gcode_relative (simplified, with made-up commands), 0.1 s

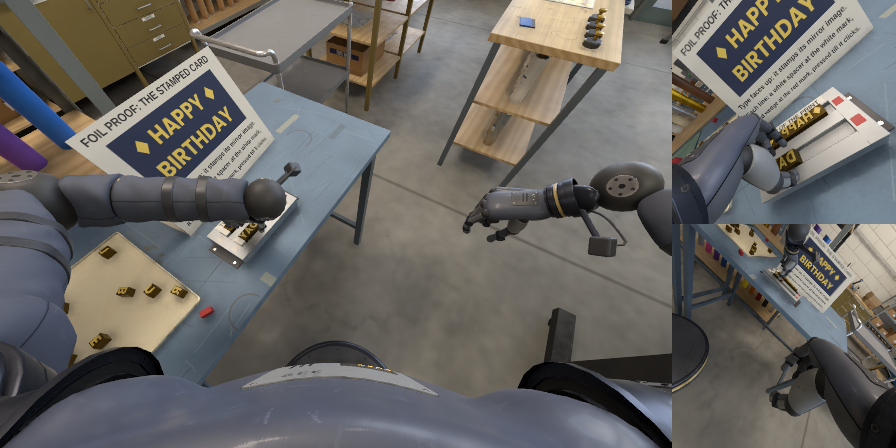R 400 -301 122, 2 5 -100, 34 94 5, 21, tips 15 22 125, 15 72 126, 7 43 74, -10 40 66, -21 39 59. L 449 224 59, 2 4 -100, -50 -87 -5, 25, tips 15 -18 125, 15 -72 125, 6 -43 73, -10 -41 64, -22 -40 57. Base. Camera 119 2 601, 52 2 -85, 3 -100 0

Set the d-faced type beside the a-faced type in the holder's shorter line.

T1 G91 G1 X0.0 Y0.0 Z0.0 A0.0 B0.0 C0.0 S21.1
T2 G91 G1 X0.1 Y-1.1 Z9.9 A-0.1 B0.0 C-0.5 S22.6
T2 M100 (thumb) 0.1 -2.2 0.0
T2 M100 (little) 0.8 0.0 1.7
